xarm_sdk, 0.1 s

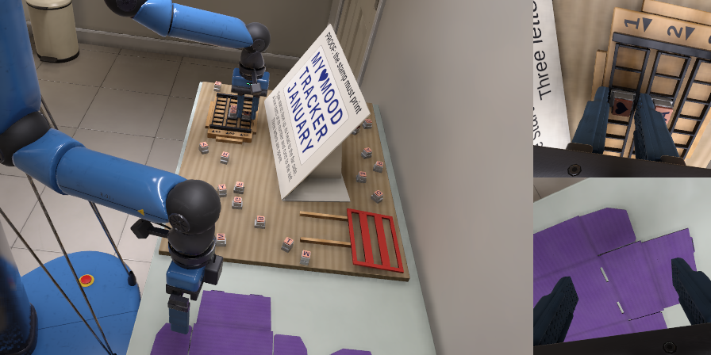R 300 -420 126, 0 0 -100, 50 87 0, 94. L 575 184 58, 0 0 -100, -94 34 0, 28. Base. Camera 198 -880 839, 30 68 -67, 95 -30 12
right.set_servo_cartesian([300.1, -419.7, 126.5, 179.9, 0.1, 150.2])
right.set_gripper_position(850)
left.set_servo_cartesian([574.5, 184.5, 57.7, -180.0, -0.1, -109.8])
left.set_gripper_position(252)
base.move(0.0, 0.0, 0.0)

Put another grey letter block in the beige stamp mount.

right.set_servo_cartesian([300.0, -419.7, 126.5, 179.9, 0.1, 150.2])
left.set_servo_cartesian([574.7, 184.4, 63.8, -180.0, -0.1, -110.3])
